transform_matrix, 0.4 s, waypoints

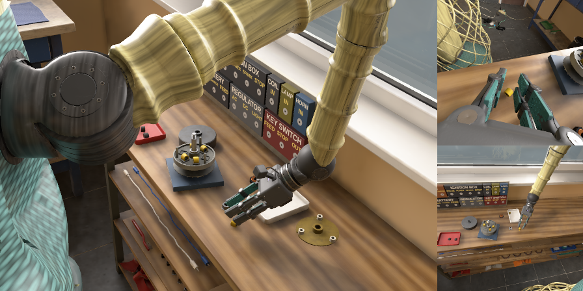R 431 -469 59, 6 74 -67, 100 -6 1, 26. Base. Camera -564 -397 898, 84 -2 -55, -1 -100 2
matrix: 0.032 0.998 0.056 0.431 0.672 -0.063 0.738 -0.469 0.740 0.014 -0.673 0.059; gripper: 0.026
base: 0.000 0.000 0.000

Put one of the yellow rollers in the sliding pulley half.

matrix: -0.445 0.878 -0.174 0.437 0.813 0.478 0.333 -0.468 0.376 0.007 -0.927 0.059; gripper: 0.034
